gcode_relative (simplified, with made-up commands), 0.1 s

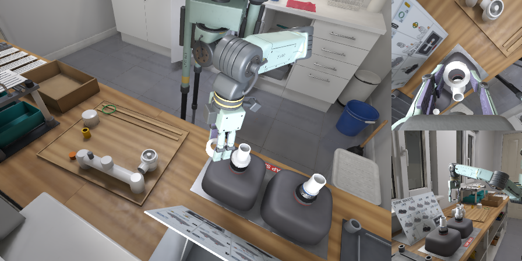R 709 146 228, 0 0 -100, -83 -56 0, 54. Base. Camera 1087 167 659, -68 -15 -72, -29 95 7

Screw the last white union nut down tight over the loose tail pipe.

G91 G1 X-2.9 Y28.0 Z2.5 A0.0 B-0.4 C4.8 S43.8
